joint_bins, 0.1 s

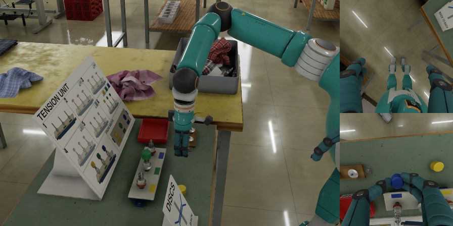R joints 120 101 -108 112 99 -69 -9, 445 -409 67, 0 0 -100, 76 65 0, 17, tips 0 -18 145, 12 17 146, -12 17 146. L joints 133 56 -71 103 -65 100 -9, 435 63 284, 0 0 -100, 0 -100 0, 126, tips 0 75 145, 12 -74 147, -12 -74 147. Torso joints 381. Camera 1033 243 734, -54 -66 -52, -77 63 0

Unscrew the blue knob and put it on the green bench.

123 126 126 128 125 135 142 6 128 128 128 128 128 128 128 128 128 128 128 128 128 128 128 128 255 128 128 128 128 128 128 128 128 128 128
